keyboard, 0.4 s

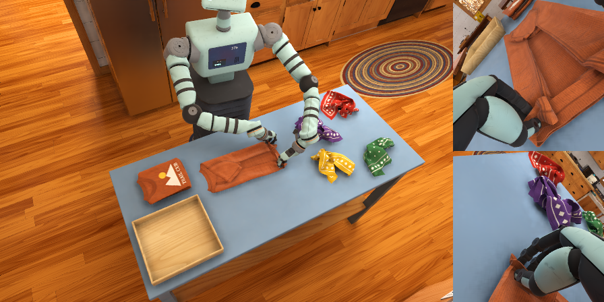R 249 1243 911, 3 100 2, 93 -4 37, 2, tips 15 35 102, 21 49 105, 3 50 105. L 310 1244 785, -3 100 -2, 86 3 52, 1, tips 13 -36 101, 14 -50 104, 4 -49 104. Base. Camera 2098, 2 82 57, 100 -3 0

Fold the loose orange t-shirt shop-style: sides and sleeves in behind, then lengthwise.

R> a12 r13 s6 e1 l2 x2 thumb 0 1 -1 L> a12 r13 s5 l2 x1
